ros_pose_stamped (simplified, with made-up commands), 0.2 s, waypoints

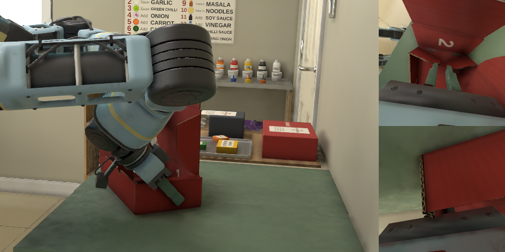R 489 -43 828, 67 6 -74, -7 100 1, 10. L 456 147 862, 1 -1 -100, 100 5 1, 21. Base. Camera 160 -1016 1192, 33 92 -20, 94 -33 4
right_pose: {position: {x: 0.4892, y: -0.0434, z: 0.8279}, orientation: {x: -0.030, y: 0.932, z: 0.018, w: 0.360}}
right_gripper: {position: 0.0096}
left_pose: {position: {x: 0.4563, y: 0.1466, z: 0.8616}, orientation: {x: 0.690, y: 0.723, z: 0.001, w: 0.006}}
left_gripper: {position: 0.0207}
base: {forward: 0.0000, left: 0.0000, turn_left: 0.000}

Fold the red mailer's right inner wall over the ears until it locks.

right_pose: {position: {x: 0.4917, y: -0.0483, z: 0.8059}, orientation: {x: -0.028, y: 0.934, z: 0.012, w: 0.355}}
right_gripper: {position: 0.0066}
left_pose: {position: {x: 0.4558, y: 0.1489, z: 0.8519}, orientation: {x: 0.691, y: 0.723, z: -0.002, w: 0.000}}
left_gripper: {position: 0.0223}
base: {forward: -0.0001, left: -0.0001, turn_left: 0.000}
